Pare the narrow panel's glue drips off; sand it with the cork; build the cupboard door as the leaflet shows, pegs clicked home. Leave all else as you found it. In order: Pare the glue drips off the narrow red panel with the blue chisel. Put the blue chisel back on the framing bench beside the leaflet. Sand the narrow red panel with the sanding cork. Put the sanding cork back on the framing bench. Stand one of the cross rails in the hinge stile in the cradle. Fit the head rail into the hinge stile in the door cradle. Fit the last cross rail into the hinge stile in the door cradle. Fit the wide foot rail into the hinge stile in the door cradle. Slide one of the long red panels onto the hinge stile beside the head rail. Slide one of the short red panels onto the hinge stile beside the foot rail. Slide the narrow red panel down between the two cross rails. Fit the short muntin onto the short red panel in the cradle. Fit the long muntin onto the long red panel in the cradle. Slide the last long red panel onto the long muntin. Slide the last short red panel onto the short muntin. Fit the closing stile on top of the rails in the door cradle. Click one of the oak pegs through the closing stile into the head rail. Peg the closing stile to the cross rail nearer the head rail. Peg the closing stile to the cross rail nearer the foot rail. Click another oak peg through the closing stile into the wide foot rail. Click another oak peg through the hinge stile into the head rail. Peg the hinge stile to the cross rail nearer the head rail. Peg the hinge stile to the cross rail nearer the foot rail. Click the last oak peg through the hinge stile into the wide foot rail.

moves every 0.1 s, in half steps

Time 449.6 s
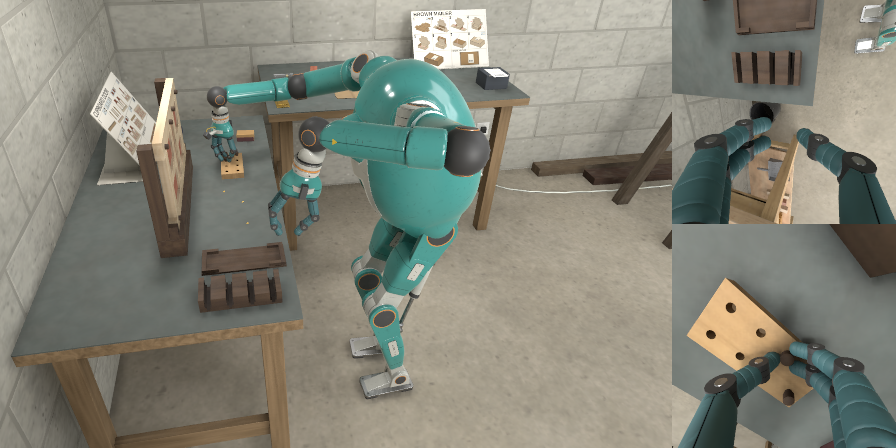C535 R402727682501600498416502555008t500488646i512514647m488512647e471668710 L476670492472596494595528516028t500523646i512478647m488478647e563611471

R500502500t500506500i500495500m500495500
Rt500503498i500498499m500498499
Rt500506497i500496498m500496498
Rt500509495i500494497m500494497
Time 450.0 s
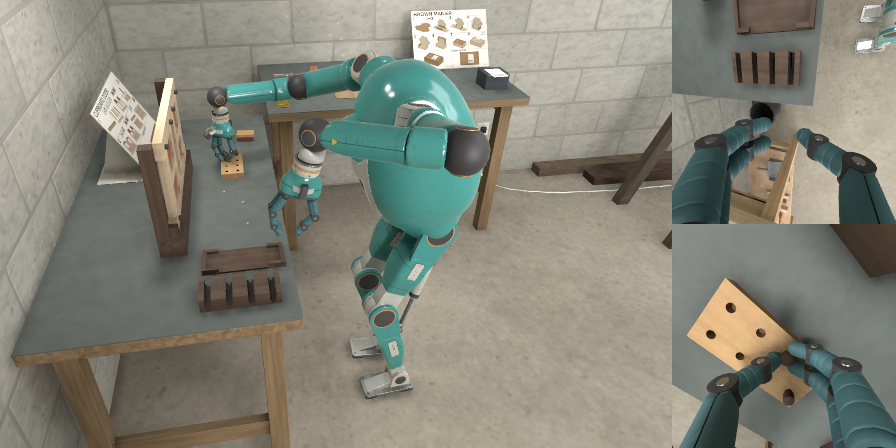C535 R402727682501600498416502555005t500490646i512512647m488511647e471668710 L476670492472596494595528516028t500523646i512478647m488478647e563611471

Ri500493497m500493497
Rt500509496m500493497
hold
hold
hold
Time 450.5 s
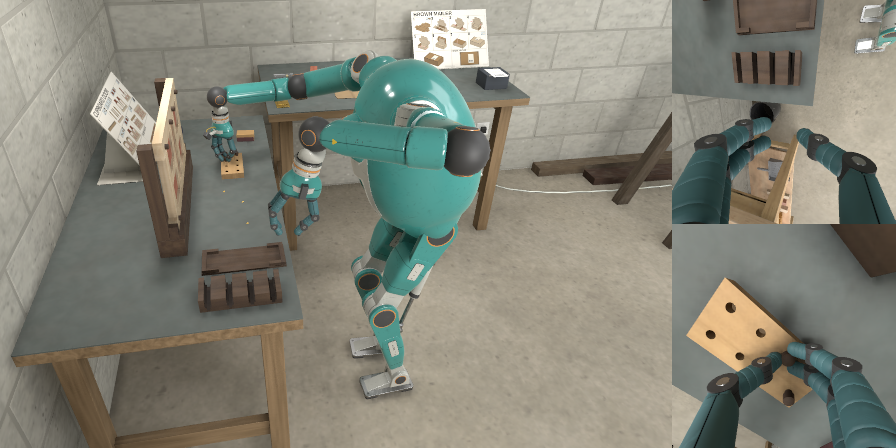C535 R402727682501600498416502555004t500490645i512512646m488510646e471668710 L476670492472596494595528516028t500523646i512478647m488478647e563611471

hold
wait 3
R500492500501500501500
R500476500
R500458494501502504500
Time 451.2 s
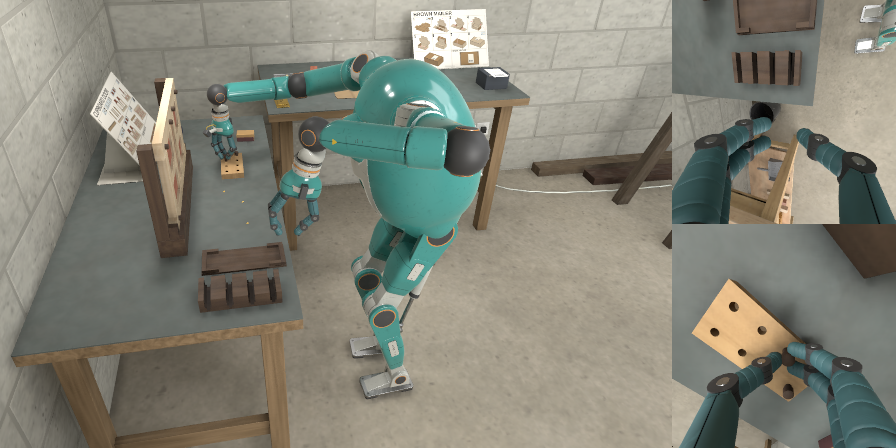C535 R402723682500600499417500555004t500490645i512512646m488510646e471667711 L476670492472596494595528516028t500523646i512478647m488478647e563611471

R498444484500502508500
R497454466497504520500
R496478443492508534500e523508525
R496496427489510543500
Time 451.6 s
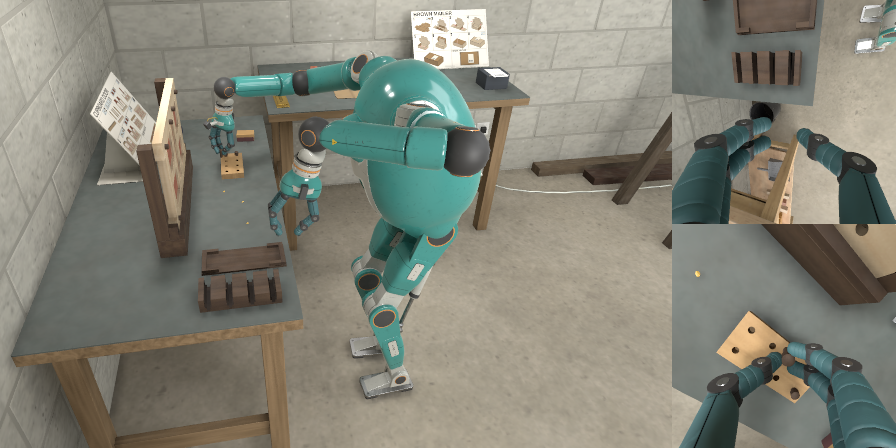C535 R401715672480598496421486559004t500490645i512512646m488510646e473666715 L476671492472596494595528516028t500523646i512478647m488478647e563611471

R497498419488510547500
R496496418485508550500
R494498417485508550500
R494500414482508550500
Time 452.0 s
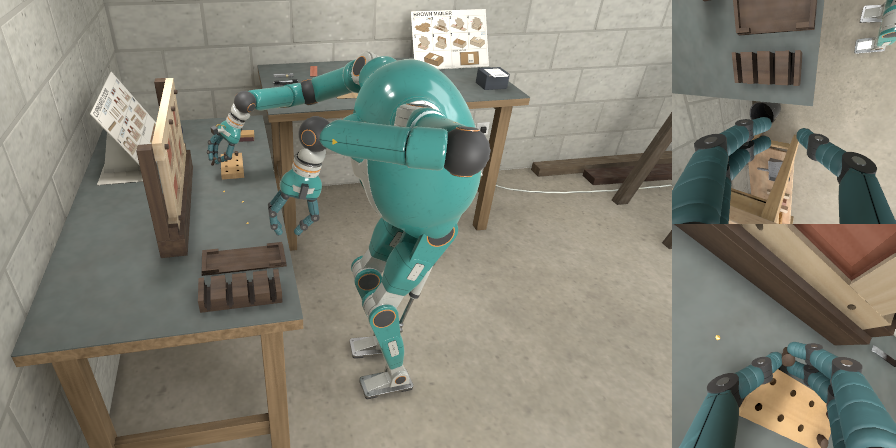C535 R399714654446583489435466568004t500490645i512512646m488510646e479675716 L476670492472596494595528516028t500523646i512478647m488478647e563611471

R494500417481508548500
R494500417481506548500
R494498417482506550500
R494498417482506550500
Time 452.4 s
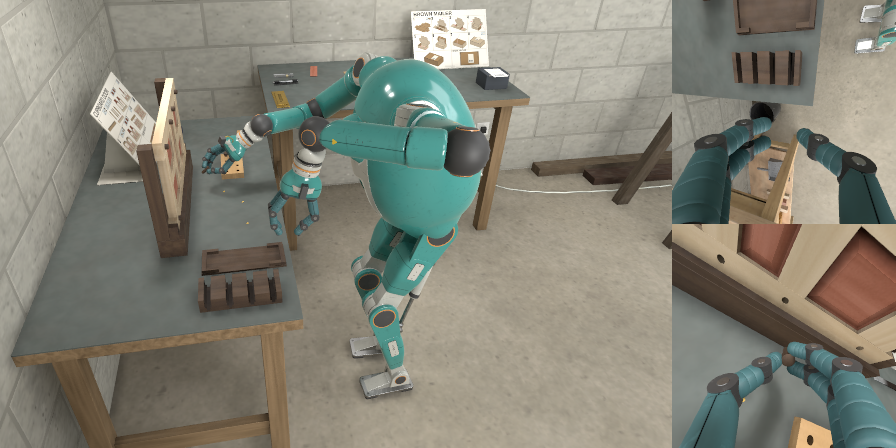C535 R397713636419557483453456577004t500490645i512512646m488510646e485690708 L476670492472596494595528516028t500523646i512478647m488478647e563611471

R493498415481504548500e537572436
R493498415480504550500e540568427
R493498418480504550500
R495498425481502546500
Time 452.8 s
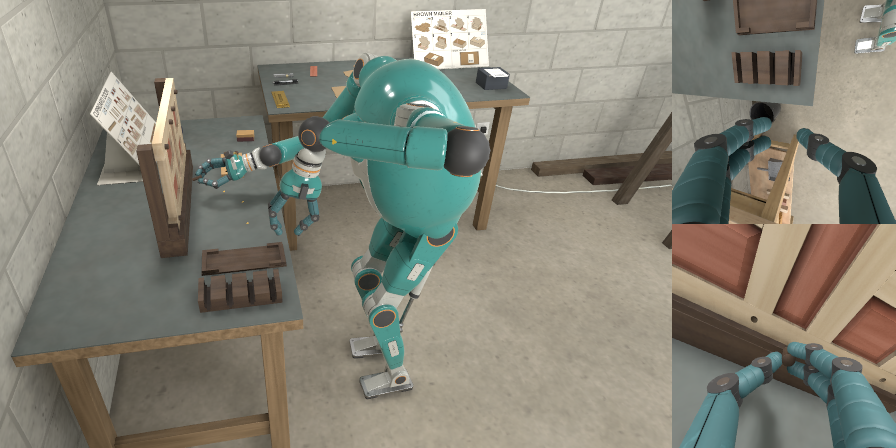C535 R395712618404522481472455585004t500490645i512512646m488510646e494706691 L476670492472596494595528516028t500523646i512478647m488478647e563611471

R495498436484500537500
R496498449488500530500
R498498465493500521500
R498500482496500513500
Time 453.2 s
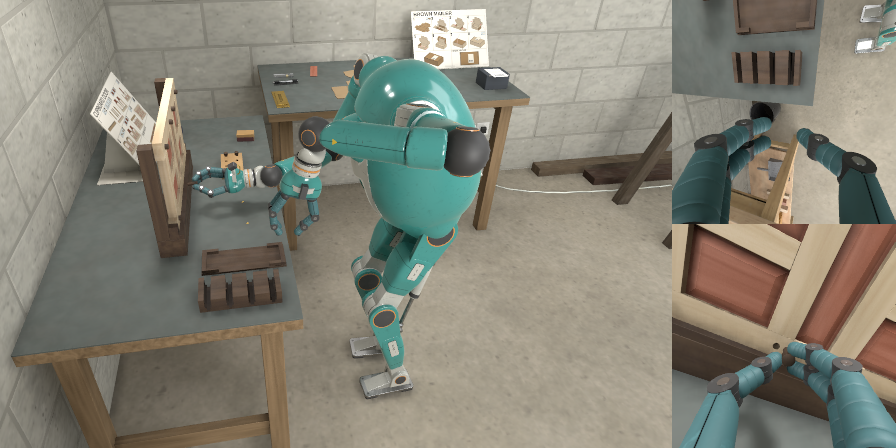C535 R394711608402502480481458589004t500490645i512512646m488510646e501713677 L476670492472596494595528516028t500523646i512478647m488478647e563611471

R498500493
hold
hold
R496504487500502500500
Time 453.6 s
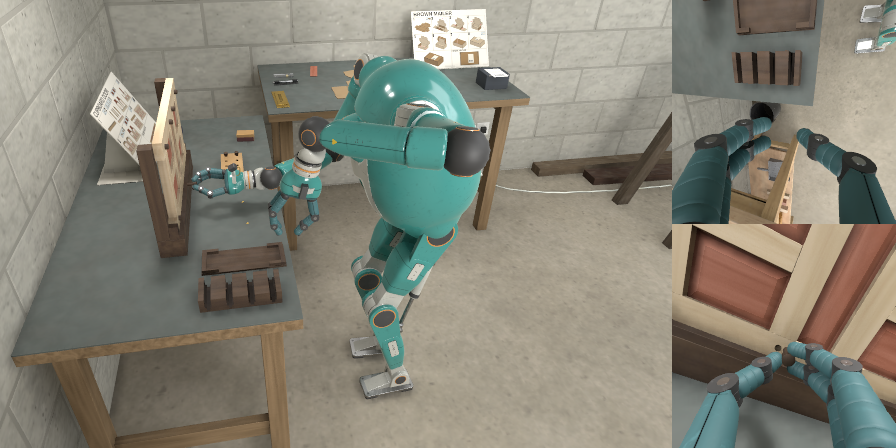C535 R394711607402500480482458589004t500490645i512512646m488510646e501713675 L476670492472596494595528516028t500523646i512478647m488478647e563611471

R490510476499504501500
R487510482
R487508496500502500500
R489504500
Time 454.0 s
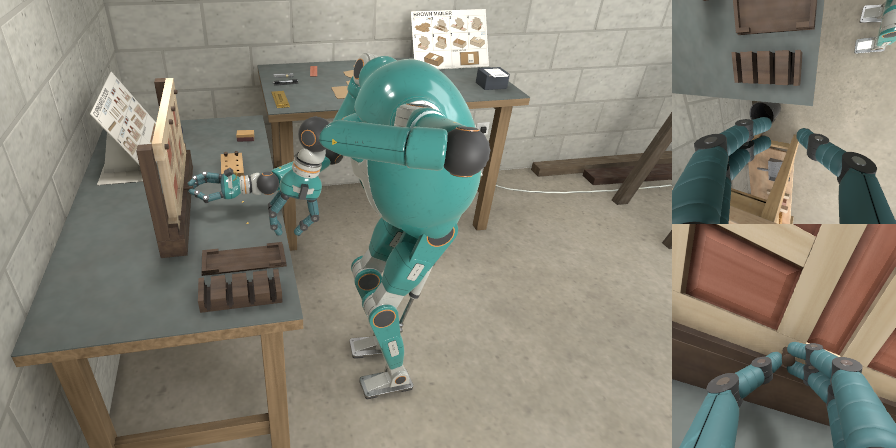C535 R391713604402500482484458589004t500490645i512512646m488510646e499713670 L476670492472596494595528516028t500523646i512478647m488478647e563611471

R489504500
R492504500
R494502500
R494500500
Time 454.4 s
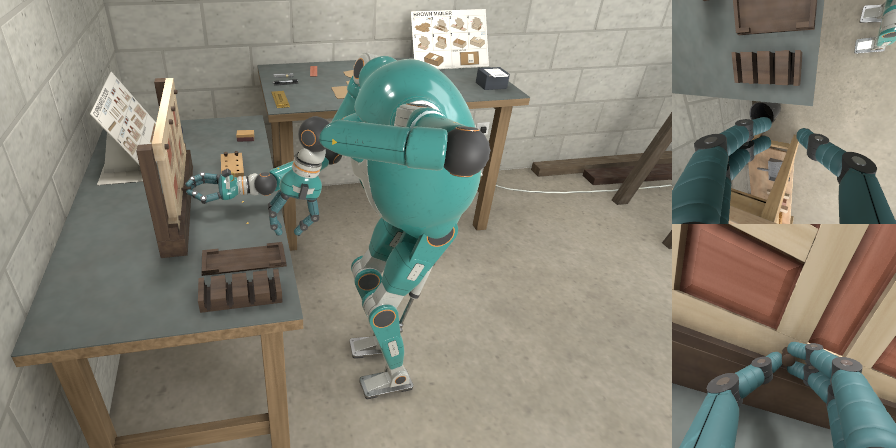C535 R389714604402500482484458589004t500490645i512512646m488510646e498712669 L476670492472596494595528516028t500523646i512478647m488478647e563611471

R493500499e487494502
R493498499e490496502
Re497498500
hold
